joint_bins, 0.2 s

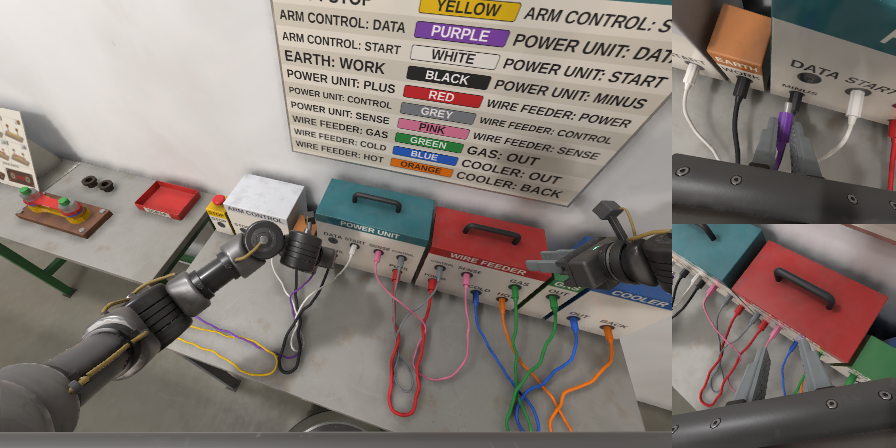R joints 66 88 -82 129 -42 -15 93, 435 -413 315, 51 28 -82, 47 -88 0, 34. L joints 37 12 -53 88 -54 -68 94, 556 44 138, 48 -12 -87, -26 -97 -1, 15. Torso joints 931. Base. Head 0 51. Camera 126 -1 820, 62 0 -78, 0 -100 0

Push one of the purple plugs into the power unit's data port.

128 128 128 128 128 128 128 80 137 124 117 115 137 138 123 1 128 128 128 128 128 128
